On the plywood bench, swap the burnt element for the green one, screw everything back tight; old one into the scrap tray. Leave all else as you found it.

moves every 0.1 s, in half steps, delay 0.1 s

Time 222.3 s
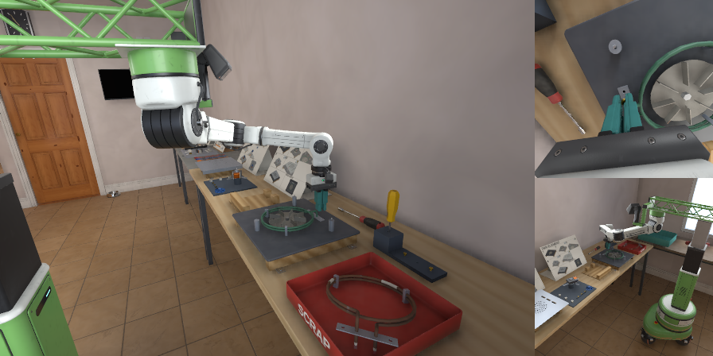C517 R543597469500600500404500473008e465528496

hold
hold
R500522500
R500544500
R498542499
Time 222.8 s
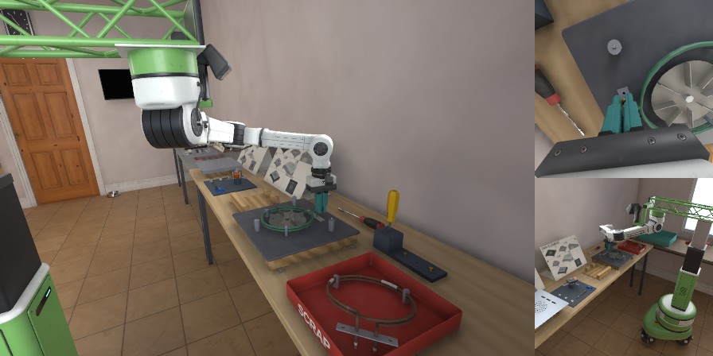C517 R542601469500600500404500473008e465529496

R500524500
R500510500
hold
R499502502
Re502494501
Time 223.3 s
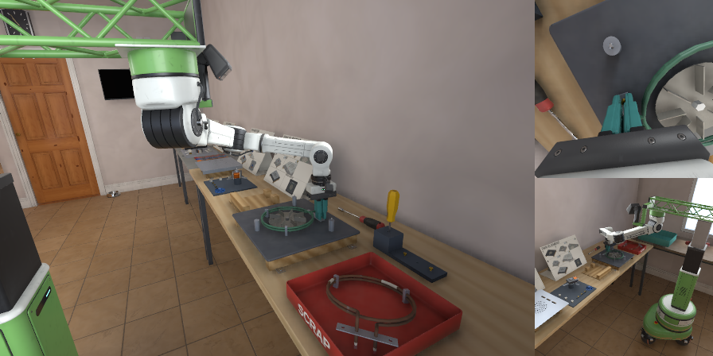C517 R542605469500600500404500473008e465533495

R500502500
hold
hold
R500500500500500500510
R500500500500500500507
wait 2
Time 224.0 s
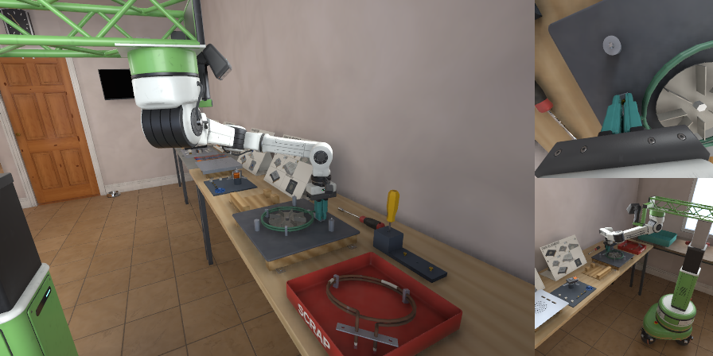C517 R543606469500600500404500473011e466532495

hold
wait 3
R500462500
R501428496
R511424474
R524446447e542470495
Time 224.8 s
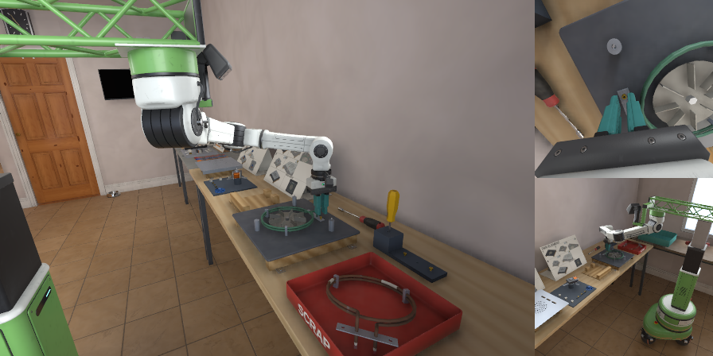C517 R543598469500600500404500473015e465529496

R537470419e566480484
R544486405
R546494397
R549494396e585504458
R547494395e585500454
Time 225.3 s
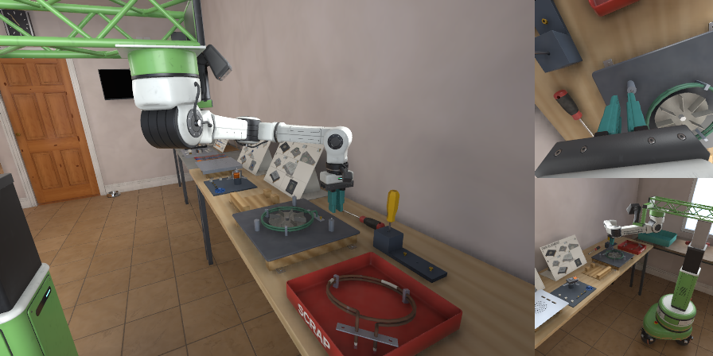C517 R552591448500600500404500473015e482526491

R547494395e584500448
R548496398e579502444
R549496402501504498500e577500439
R546500418501514498500e565500441
R546506437500526500500e556500445
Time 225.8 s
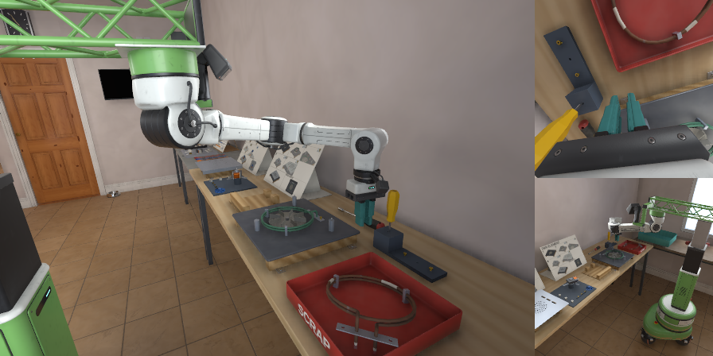C517 R566589421500600500404500474015e505526476

R547512459500540500500
R548516476502550501500
R548520495502562501500
R546524507502570501500
R546528519501578503500e519498475
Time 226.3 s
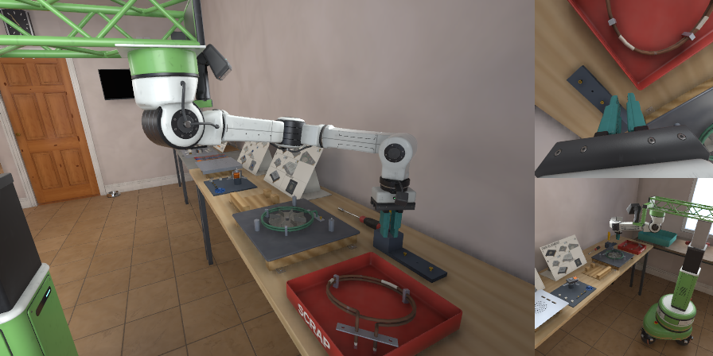C517 R578593411499600502401499513015e517526464

R546530526501582503500e519498475
R548528528501584503500e518506472
R545532529501584503500e518510470
R540538526501574503500e516512470
R531544521501558503500
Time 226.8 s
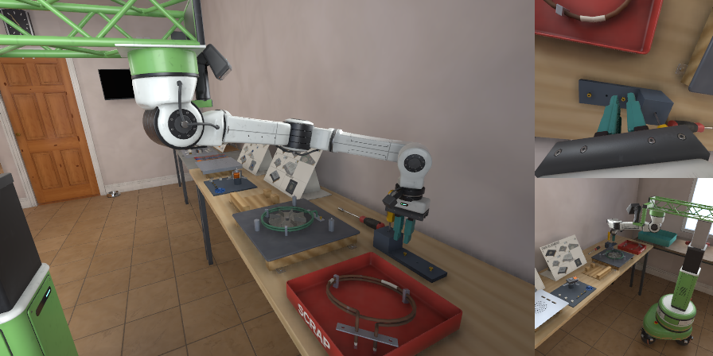C517 R591601417498600504436496577015e522527456

R517548512502534501500
R506548506
R499534502
R500516500500500500500
R500504500
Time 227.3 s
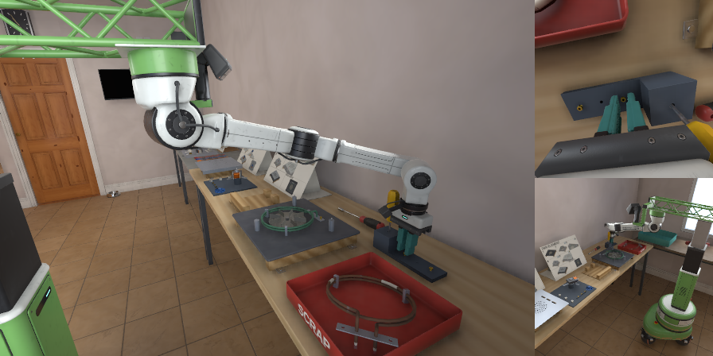C517 R595613421498600505460494591015e524533450

hold
hold
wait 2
R498506499
R498512499500500500485
hold
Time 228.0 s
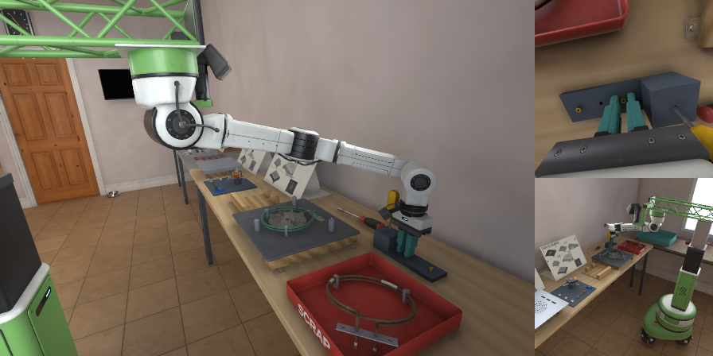C517 R595614421498600505460495591015e524534450

R500502500
hold
hold
hold
hold
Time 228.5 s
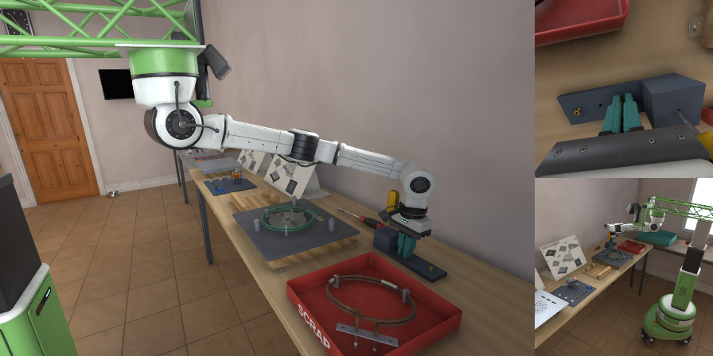C517 R595615421498600505460494591008e524535450

hold
R500486500
R499470497
R492444493
R482428486e493460529
R458428474e488456538
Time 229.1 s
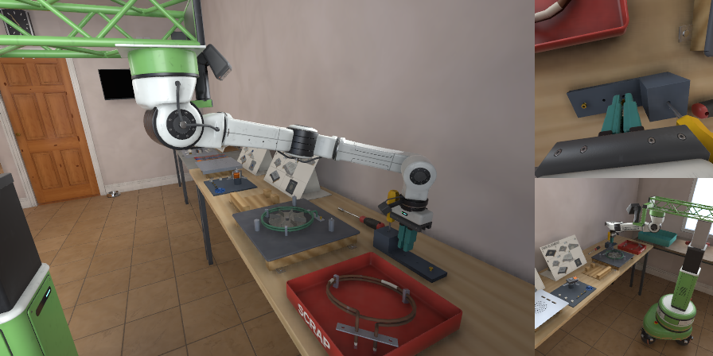C517 R593605419498600505460495591008e523529454

R435440462e482466541
R425450461e479476539
R426456469e477476539
R431464492
R436472517
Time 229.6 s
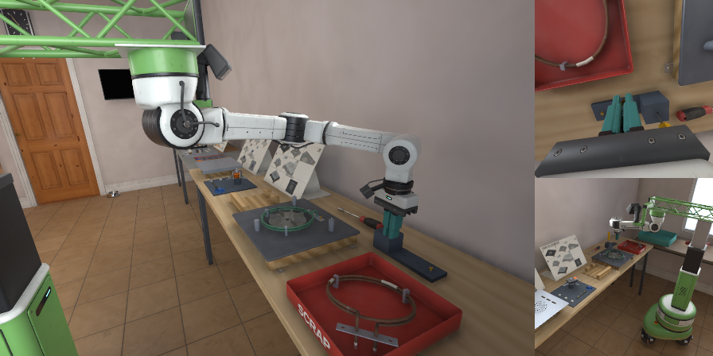C517 R577592411498600505460495591008e518523462

R441482544497500501500
R447490565
R452498581498500499500e433496564
R456500591498500499500e427494562
R456502595e424496557
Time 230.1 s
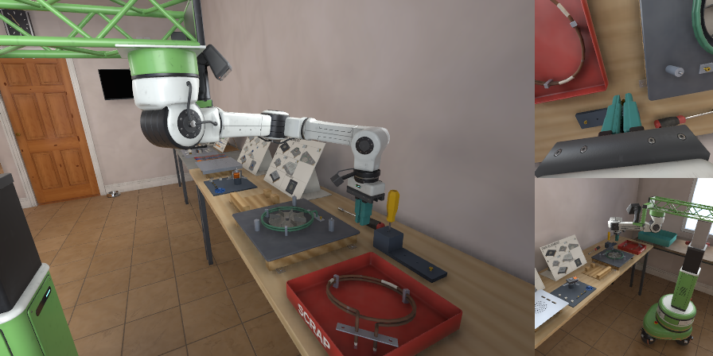C517 R561589429499600504460496592008e500520481

R456502597e422498552
R456502595498500499500e419494549
R456502595
R456502595
R456500595e417522530
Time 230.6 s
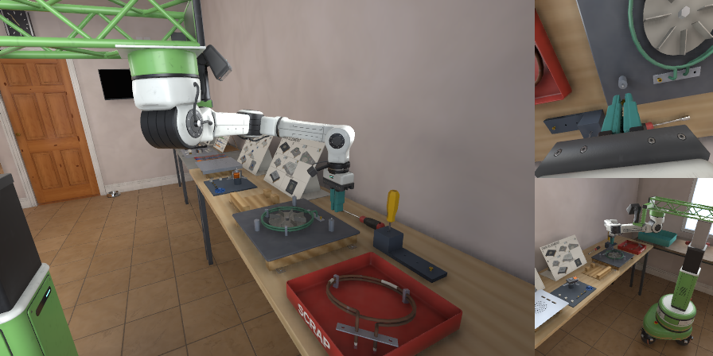C517 R551590452499600502460498592008e483520492

R457500598498500499500e417530523
R457502598e420516520
R456502595e429498517
R457504591500500500500e432494514
R464514577e451502507
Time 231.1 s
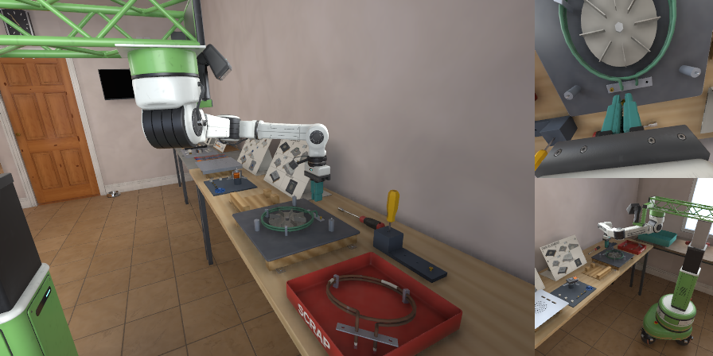C517 R539590478500600501460499592008e461523498

R473524556e465508503
R486528529500500500500
R496524511
R499518502
R501510498
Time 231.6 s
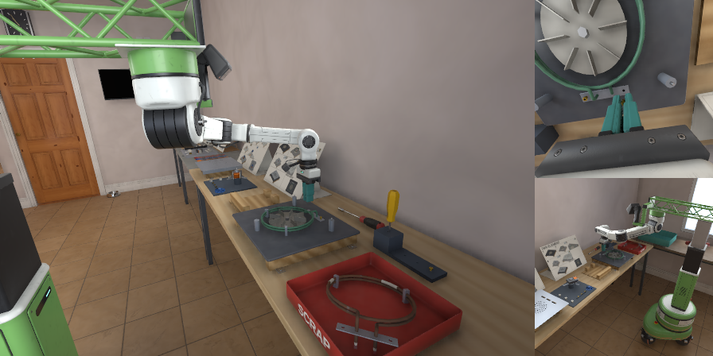C517 R534596488500600500460500592008e453526498

R501504498
hold
R500500500
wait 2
R497518501
R497536501
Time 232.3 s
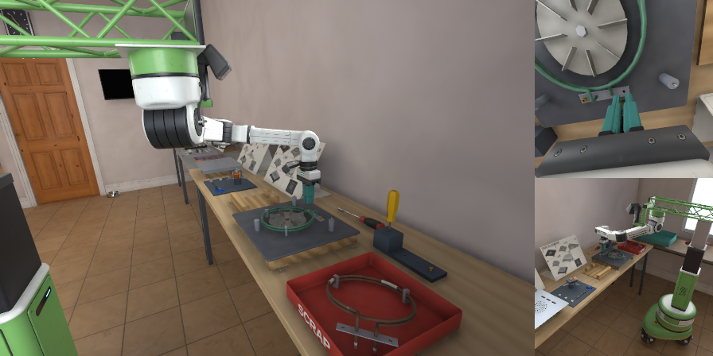C517 R534598488500600500460500592008e453527498

R499538502
R500528500
R500518500
R500512500
R500506500
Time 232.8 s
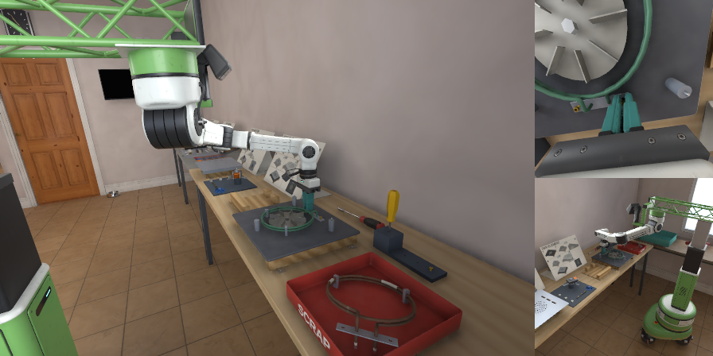C517 R534605488500600500460500592008e453531497

hold
hold
R499500502500500500510
R499500502500500500508
hold
hold
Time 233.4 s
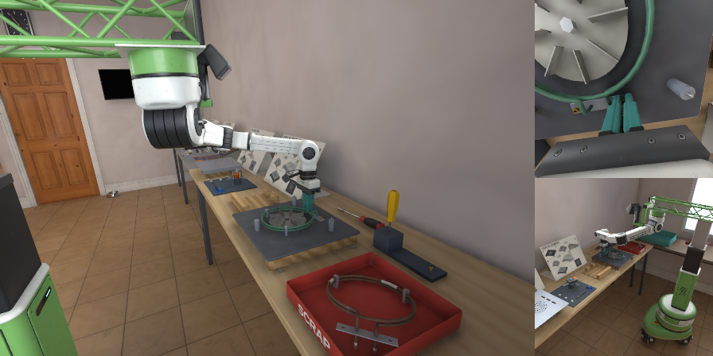C517 R534606488500600500460500592008e453532497

hold
hold
hold
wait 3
R500466500
R503430497e501458509
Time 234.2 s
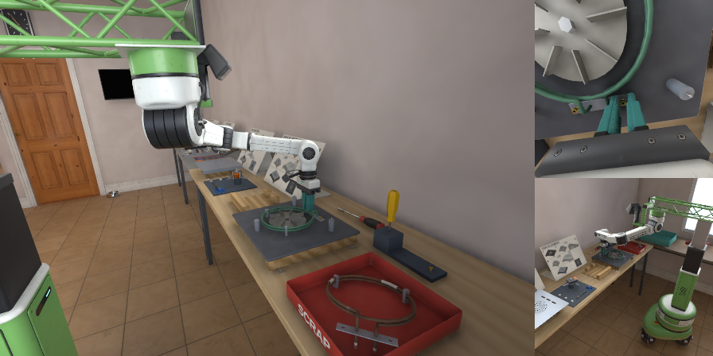C517 R534604488500600500460500592016e453531497

R512416483e512450508
R524424464e530456504
R542438442
R553450427e569490489
R558456418
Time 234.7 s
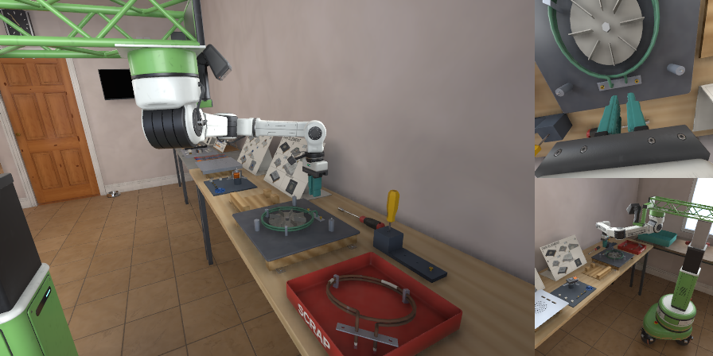C517 R541586479500600500460500592016e459522498

R558458418
R558458418
R560458421
R560456421e580472469
R558456420
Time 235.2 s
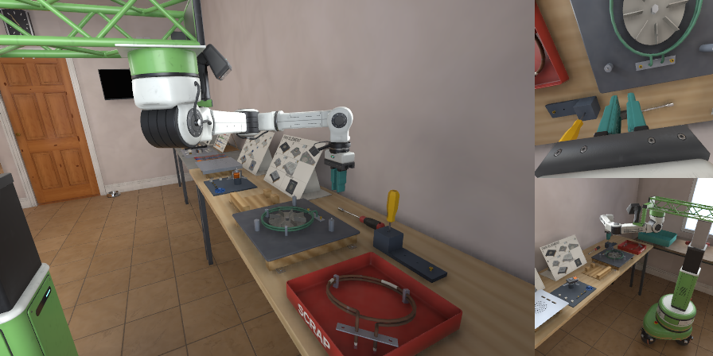C517 R558574456500600500460500592016e484517491

R560458421
R564462426500500500532
R574470440e576476447
R585478452
R589492466
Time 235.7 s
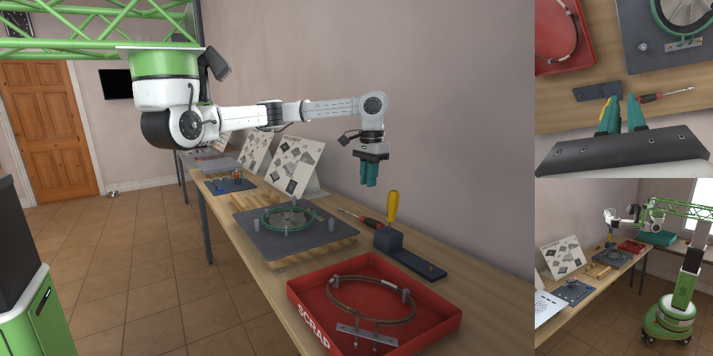C517 R577565438499600500460499592024e506511478

R583508477
R554538490
R521568499
R503582503e496542499
R499580502e494538500
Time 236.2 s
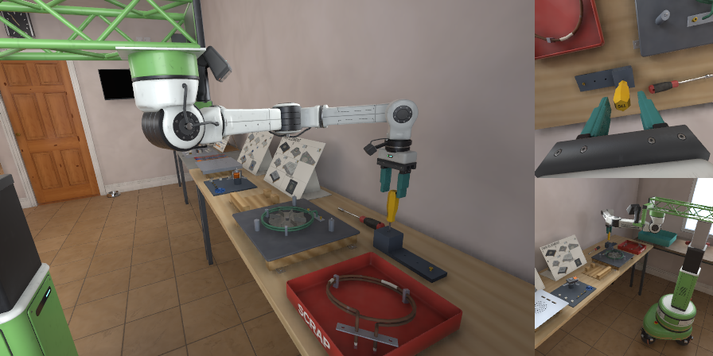C517 R589575435499600500460499592048e514515469

R499560502e496528499
R498540499e496520501
R500516500
R500508500
R500502500
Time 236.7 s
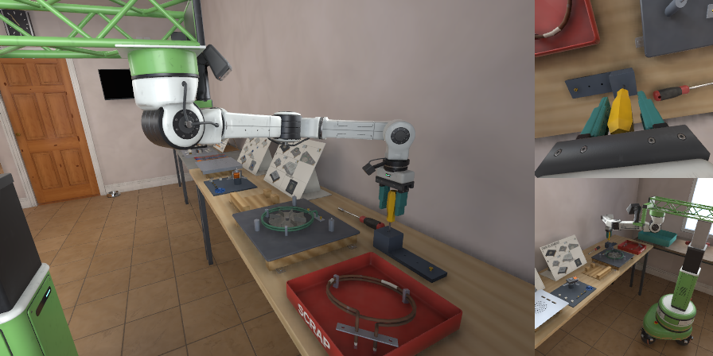C517 R589586435500600500460500592048e514522468

hold
hold
hold
R500498500500502500500
R499498497501502503500
R499500496501502503500
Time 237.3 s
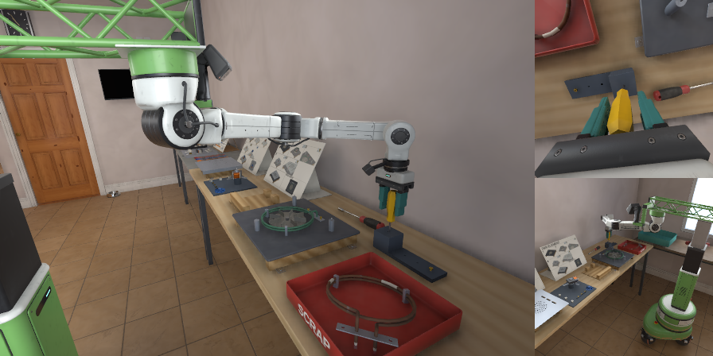C517 R589587435499600500461499592048e514522468

R499500496501504503500
hold
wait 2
R500500500500500500460
R500500500500500500460
R500498500500500500460
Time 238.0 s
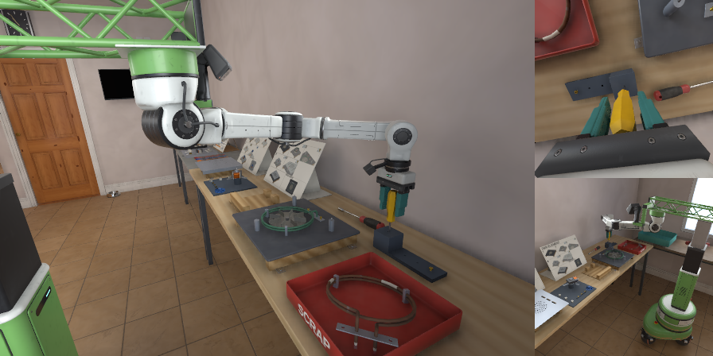C517 R589587435498600501462498593048e515522467

R500498500500500500460
R500498500500500500463
hold
hold
hold
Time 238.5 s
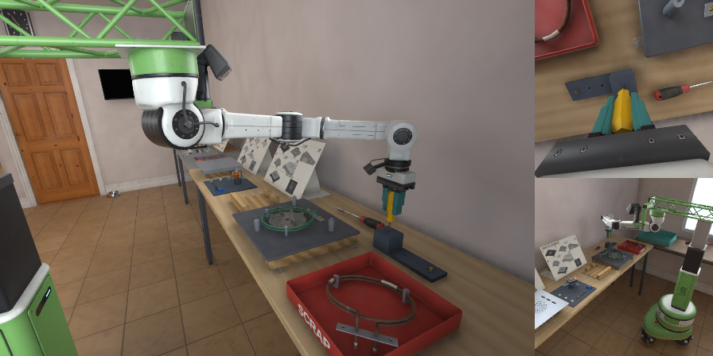C517 R589587435498600501462498593026e515522467

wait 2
Re501508498
Re499526496
Re498540493
Re496538494
Re497542491
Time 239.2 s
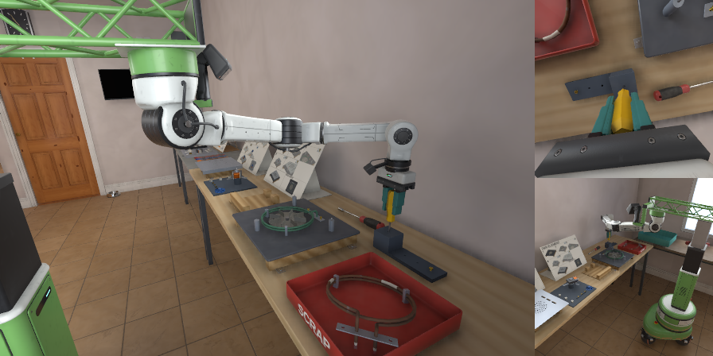C517 R589587435498600501462498593026e515527466

Re499536489
hold
hold
hold
R496482501499500497500
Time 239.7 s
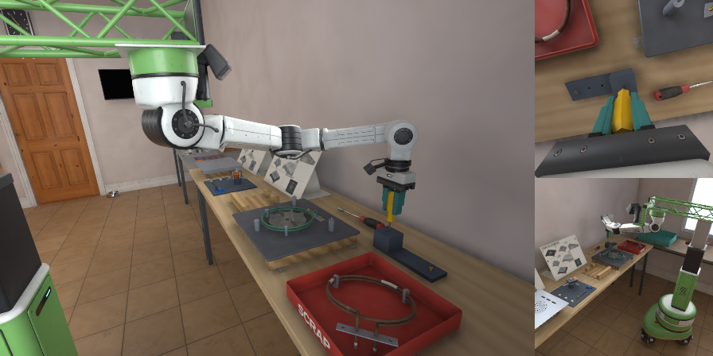C517 R589587435498600501462498593026e514533465

R495462503497500495500
R495442503
R498430499
R500422500
R493422502500498500500
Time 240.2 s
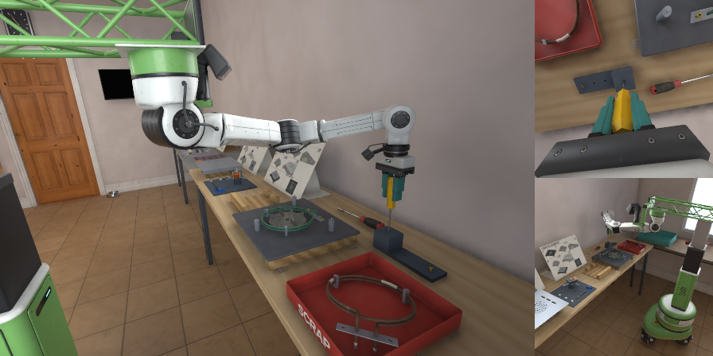C517 R589574435500600500462500593026e513529467

R462434513500492500500e478456535
R430448528500480500500e447446565
R418470545500446500500e430450574
R421490554497412501500e423474567
R423500561497392501500e421486560
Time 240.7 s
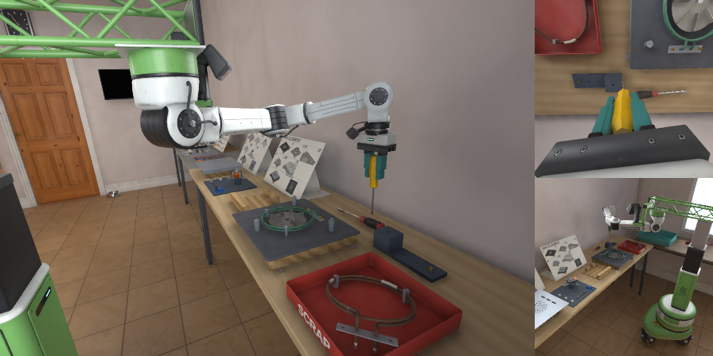C517 R575560442501600501438500578026e505517478

R424502564499384502500e419484555
R424500564499382502500e419496547
R425502562497384501500e419516541
R427504562500384500500e419530535
R428506560500386500500e421528529
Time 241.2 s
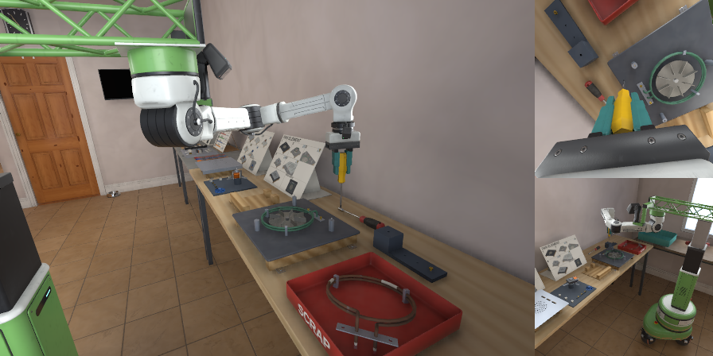C517 R555561458500600500401500484026e483516492

R439510552500402500500e432518522
R451522541499424502500e442510517
R474526521499458502500e468504508
R491522508500486500500
R500518500
